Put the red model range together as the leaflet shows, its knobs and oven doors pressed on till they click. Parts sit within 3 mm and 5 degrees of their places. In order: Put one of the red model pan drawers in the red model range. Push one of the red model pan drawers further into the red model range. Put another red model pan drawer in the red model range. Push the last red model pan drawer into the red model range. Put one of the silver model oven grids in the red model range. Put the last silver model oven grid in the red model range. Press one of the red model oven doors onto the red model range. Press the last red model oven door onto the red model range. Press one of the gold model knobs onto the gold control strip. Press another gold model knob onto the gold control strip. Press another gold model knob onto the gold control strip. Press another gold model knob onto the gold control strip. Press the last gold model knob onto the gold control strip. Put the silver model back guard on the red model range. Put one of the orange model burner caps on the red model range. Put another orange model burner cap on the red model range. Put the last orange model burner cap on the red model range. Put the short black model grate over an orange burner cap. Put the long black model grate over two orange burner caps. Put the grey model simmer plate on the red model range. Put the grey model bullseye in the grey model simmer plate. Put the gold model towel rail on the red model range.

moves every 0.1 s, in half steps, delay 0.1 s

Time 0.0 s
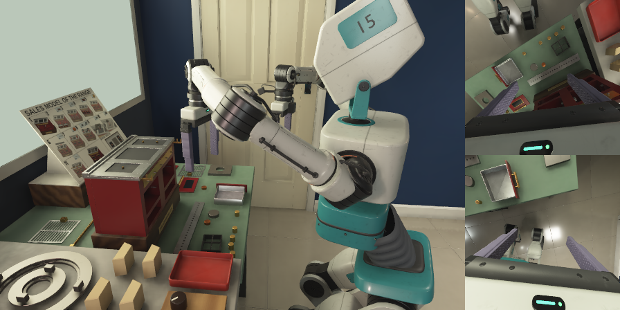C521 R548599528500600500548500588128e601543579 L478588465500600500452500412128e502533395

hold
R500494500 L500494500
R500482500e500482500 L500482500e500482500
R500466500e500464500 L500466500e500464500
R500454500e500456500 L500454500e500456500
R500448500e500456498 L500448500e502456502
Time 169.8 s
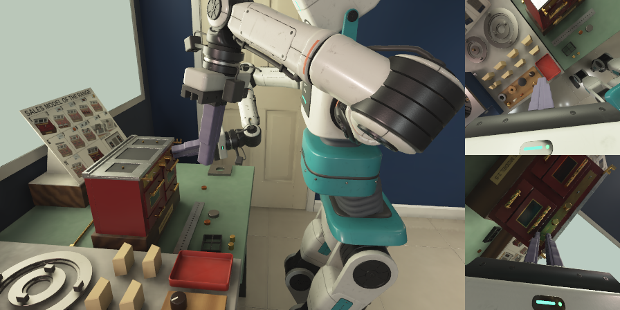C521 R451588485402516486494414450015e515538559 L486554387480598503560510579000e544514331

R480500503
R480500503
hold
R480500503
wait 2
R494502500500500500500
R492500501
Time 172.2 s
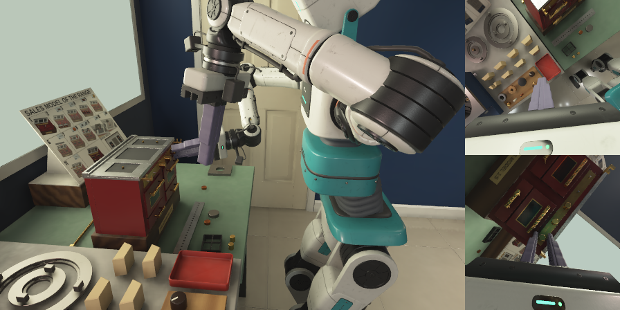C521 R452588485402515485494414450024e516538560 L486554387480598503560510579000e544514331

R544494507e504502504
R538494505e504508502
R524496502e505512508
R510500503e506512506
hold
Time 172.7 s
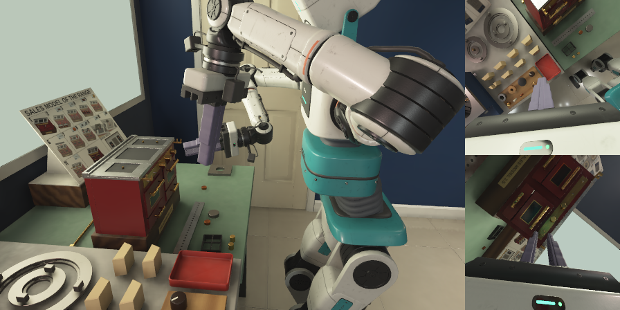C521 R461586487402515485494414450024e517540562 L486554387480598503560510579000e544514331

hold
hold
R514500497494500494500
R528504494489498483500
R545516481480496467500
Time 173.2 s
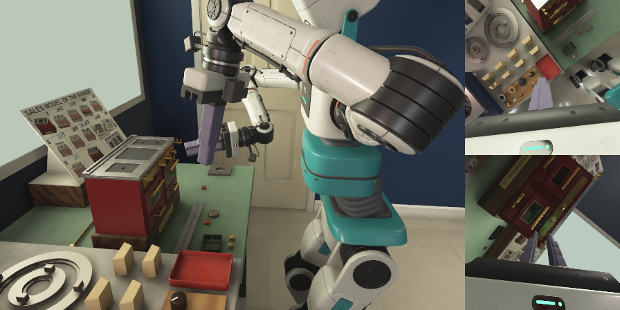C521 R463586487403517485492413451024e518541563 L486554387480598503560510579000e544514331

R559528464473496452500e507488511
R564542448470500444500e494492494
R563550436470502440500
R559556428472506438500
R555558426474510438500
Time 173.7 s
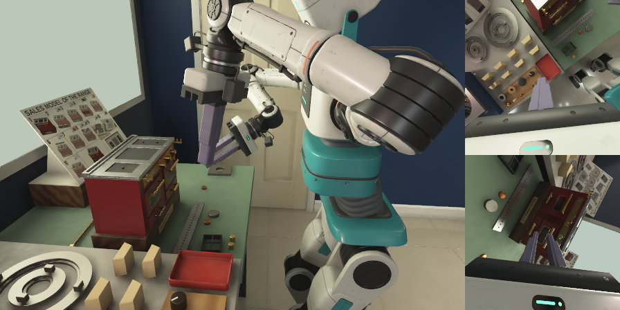C521 R478595476419553475454416473024e518539563 L486554387481598503560510579000e544514331

R553562425476512436500
R551564425480514437500
R549566425484516437500e480532446
R547570427488518437500e482536441
R541570433492520437500
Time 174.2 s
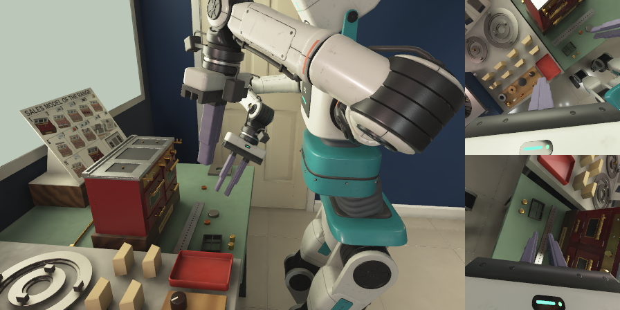C521 R492612455457585469411454496024e512547550 L486554387480598502560510579000e544514331

R534566442494520443500
R521552461497514458500
R511536481500508474500
R505518492499504488500
hold
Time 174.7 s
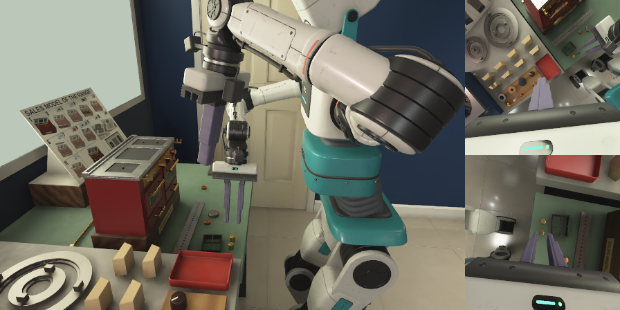C521 R500628442495595470401498512024e510558537 L486554387480598503560510579000e544514331

hold
hold
R498508500
R498518498
R496532496
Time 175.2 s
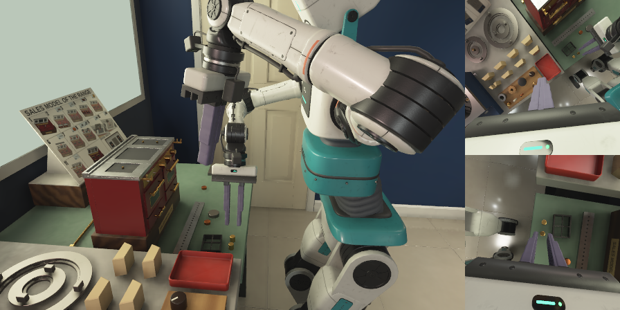C521 R500629441496595469401500513024e510559537 L486554387480598503560510579000e544514331

R496540494502500500500
R499540490
R499532488
R498522494
R498514498
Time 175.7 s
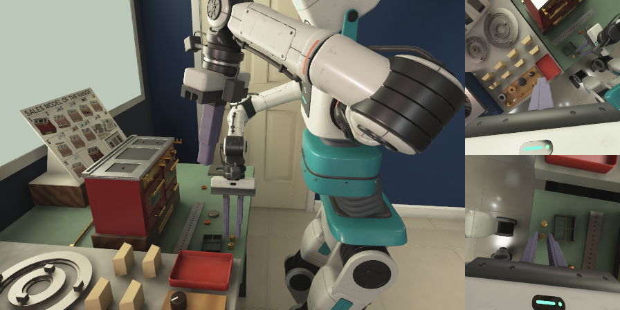C521 R499639439496595470401500513024e511564533 L486554387480598503560510579000e544514331

hold
R500500498
hold
hold
R500500500500500500476
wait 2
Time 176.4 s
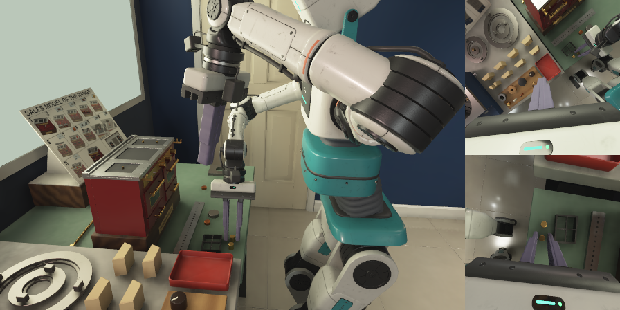C521 R499641439496595470401500513024e512565533 L486554387480598503560510579000e544514331

hold
hold
hold
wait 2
R500490500
R500478500
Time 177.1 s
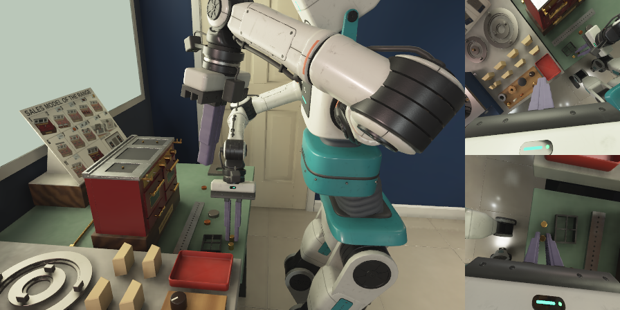C521 R499640439496595470401500513014e512565533 L486554387480598503560510579000e544514331

R500462500
R498448502500498506500e490466505
R484430501500488528500
R470418502502480552500
R462418503506478565500
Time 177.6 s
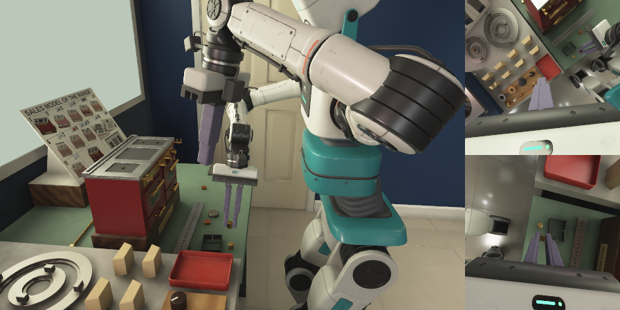C521 R496626439483594469401484507014e509557534 L486554387480598503560510579000e544514331

R456424505509480567500
R449430507513480567500
R445434508518482565500
R441436508522486566500
R439438508524490566500e493454455
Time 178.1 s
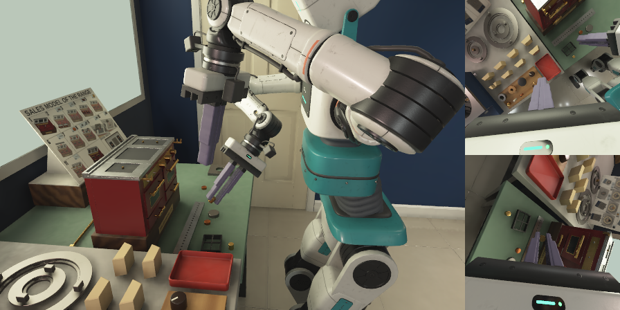C521 R483606441435570471431430484014e506543531 L486554387480598503560510579000e544514331

R437440510528492564500
R433444511532496562500
R427452515534500562500
R423460515532504558500
R429474511521504540500
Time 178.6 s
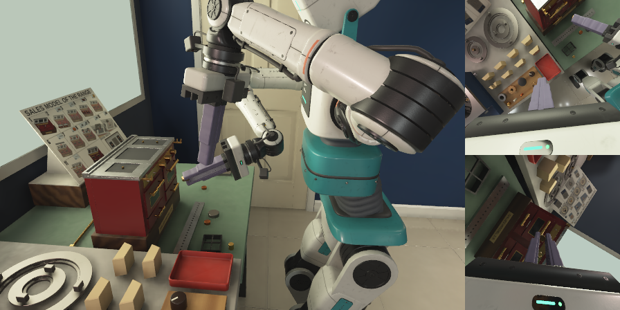C521 R464591444406527482483411457014e506534518 L486554387480598503560510579000e544514331

R437488510511502519500e500516504
R453496507506500506500e497518520
R472500506e499506514
R488500503
hold
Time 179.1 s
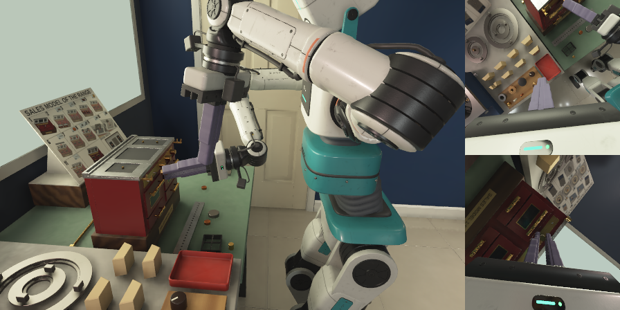C521 R451588446402515485494413450014e506536517 L486554387480598503560510579000e544513331

hold
hold
R494500500
R490500499498502502500
R488502501
R492502501
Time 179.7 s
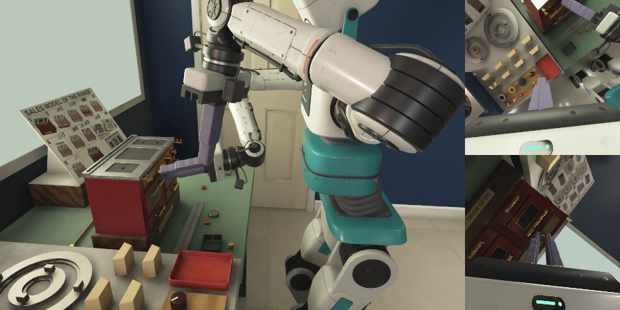C521 R450588446402514486494413451014e506536517 L486554387480598503560510579000e544513331

R496500502
hold
hold
R498500500
R494500502
R490500501
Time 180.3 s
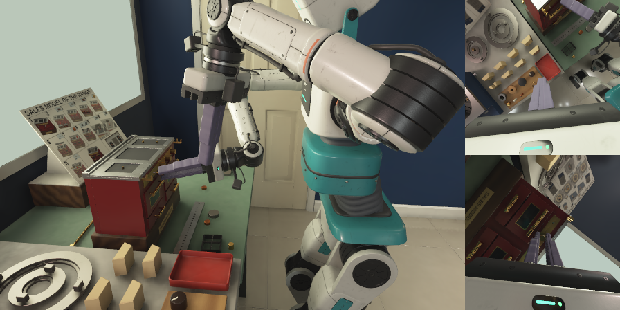C521 R448588446402514486494413451014e506536517 L486554387480598503560510579000e544513331

R488500501
R486500501
R486500501
R486500503
R482500503
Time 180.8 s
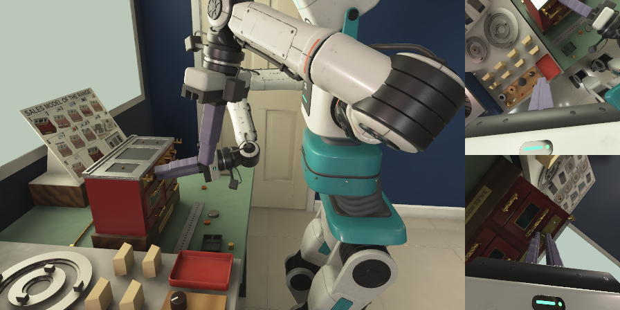C521 R446588446402514485494413451014e506536518 L486554387480598503560510579000e544513331

R480500505
R478500504
hold
hold
R494502502500500500500
R492500501
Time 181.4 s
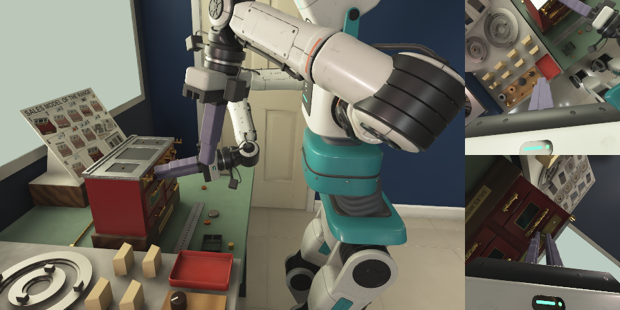C521 R446588446402514485495413451014e506536518 L486554387480598503560510579000e544513331

R494500502
R496500500
R498500500
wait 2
R498500500500502500510
hold
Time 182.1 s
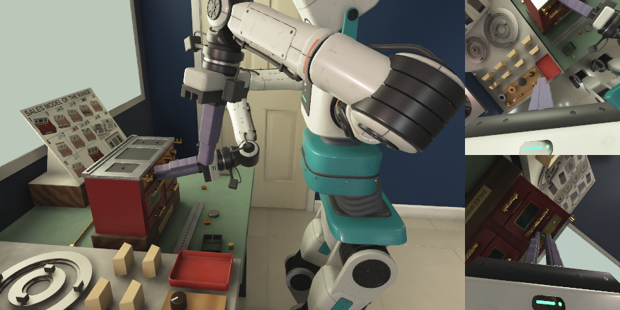C521 R446588446402515485494413451014e505536518 L486554387480598503560510579000e544513331

R498500500500500500500
hold
hold
hold
R502500500
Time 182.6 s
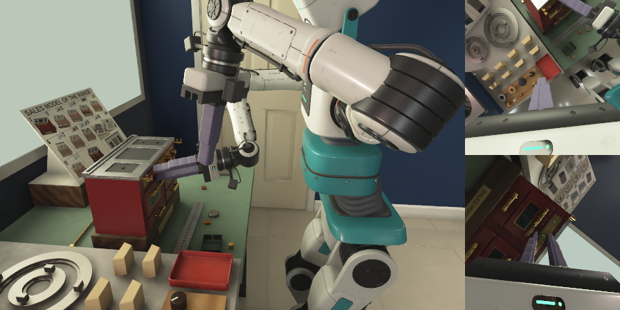C521 R445588446402515486494413451024e506537518 L486554387480598503560510579000e544513331

R508500503
R516498503
R532494504
R544492505
R542494507
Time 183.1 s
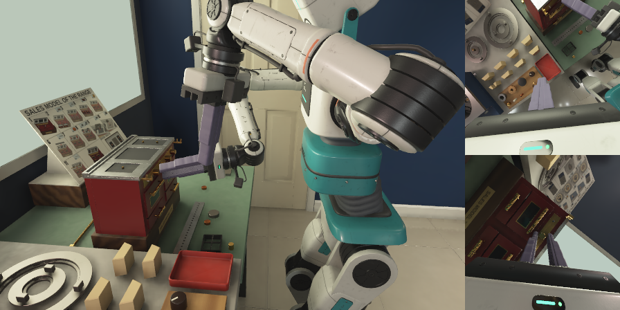C521 R451587447402515486494413451024e505536519 L486554387480598503560510579000e544513331

R532496504e498498496
R518498501e500496494
R506500500
hold
hold
R514502501494498494500
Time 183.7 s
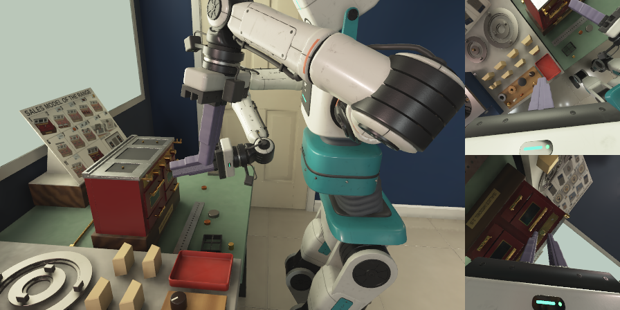C521 R457587448402515486494413451024e505536518 L486554387480598503560510579000e544513331

R530506500485494483500
R548518497474490468500
R562530496465488456500
R569542493460490447500e507512573
R569550489460492443500
